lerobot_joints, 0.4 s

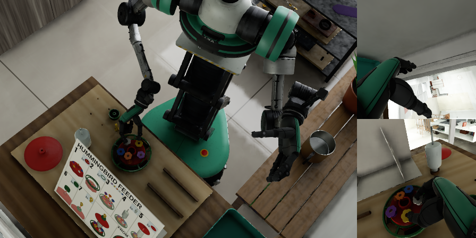R joints -3 34 -41 114 -27 -57 132, 438 -117 82, 56 50 -66, 63 -77 -6, 21, tips 15 21 124, 16 72 125, 6 43 74, -10 40 66, -21 39 60. L joints 51 23 12 121 24 -88 110, 529 323 673, 83 -55 10, -55 -78 31, 96, tips 15 12 123, 21 -106 124, 4 -106 125, -13 -107 122, -28 -104 102. Torso joints 377. Base. Camera 1011 223 1628, -43 -13 -89, -47 88 10
{"right_j1.pos": -2.6, "right_j2.pos": 33.9, "right_j3.pos": -40.7, "right_j4.pos": 113.8, "right_j5.pos": -27.4, "right_j6.pos": -56.6, "right_j7.pos": 132.1, "right_grip.pos": 22, "right_thumb_x.pos": 15.0, "right_thumb_y.pos": 21.4, "right_thumb_z.pos": 124.3, "right_index_x.pos": 16.0, "right_index_y.pos": 71.7, "right_index_z.pos": 125.3, "right_middle_x.pos": 6.3, "right_middle_y.pos": 43.4, "right_middle_z.pos": 74.3, "right_ring_x.pos": -9.9, "right_ring_y.pos": 40.1, "right_ring_z.pos": 66.0, "right_little_x.pos": -21.4, "right_little_y.pos": 38.8, "right_little_z.pos": 59.6, "left_j1.pos": 50.6, "left_j2.pos": 23.0, "left_j3.pos": 12.1, "left_j4.pos": 120.6, "left_j5.pos": 24.0, "left_j6.pos": -87.8, "left_j7.pos": 110.1, "left_grip.pos": 100, "left_thumb_x.pos": 15.0, "left_thumb_y.pos": 12.0, "left_thumb_z.pos": 123.1, "left_index_x.pos": 21.1, "left_index_y.pos": -105.6, "left_index_z.pos": 124.2, "left_middle_x.pos": 4.0, "left_middle_y.pos": -106.2, "left_middle_z.pos": 125.3, "left_ring_x.pos": -12.6, "left_ring_y.pos": -106.9, "left_ring_z.pos": 121.5, "left_little_x.pos": -28.1, "left_little_y.pos": -104.4, "left_little_z.pos": 102.2, "t1.pos": 376.5, "forward.pos": 0.0, "left.pos": 0.0, "turn_left.pos": 0.0}

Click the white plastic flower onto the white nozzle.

{"right_j1.pos": -2.6, "right_j2.pos": 30.9, "right_j3.pos": -39.9, "right_j4.pos": 110.2, "right_j5.pos": -33.6, "right_j6.pos": -59.1, "right_j7.pos": 134.1, "right_grip.pos": 22, "right_thumb_x.pos": 14.9, "right_thumb_y.pos": 21.5, "right_thumb_z.pos": 124.3, "right_index_x.pos": 15.2, "right_index_y.pos": 72.1, "right_index_z.pos": 125.4, "right_middle_x.pos": 6.5, "right_middle_y.pos": 43.2, "right_middle_z.pos": 73.8, "right_ring_x.pos": -9.9, "right_ring_y.pos": 40.1, "right_ring_z.pos": 66.1, "right_little_x.pos": -21.2, "right_little_y.pos": 38.8, "right_little_z.pos": 59.7, "left_j1.pos": 50.6, "left_j2.pos": 23.0, "left_j3.pos": 12.1, "left_j4.pos": 120.4, "left_j5.pos": 24.0, "left_j6.pos": -87.8, "left_j7.pos": 110.1, "left_grip.pos": 100, "left_thumb_x.pos": 15.0, "left_thumb_y.pos": 12.0, "left_thumb_z.pos": 123.1, "left_index_x.pos": 21.1, "left_index_y.pos": -105.6, "left_index_z.pos": 124.2, "left_middle_x.pos": 4.0, "left_middle_y.pos": -106.2, "left_middle_z.pos": 125.3, "left_ring_x.pos": -12.6, "left_ring_y.pos": -106.9, "left_ring_z.pos": 121.5, "left_little_x.pos": -28.1, "left_little_y.pos": -104.4, "left_little_z.pos": 102.2, "t1.pos": 376.5, "forward.pos": 0.0, "left.pos": 0.0, "turn_left.pos": 0.0}
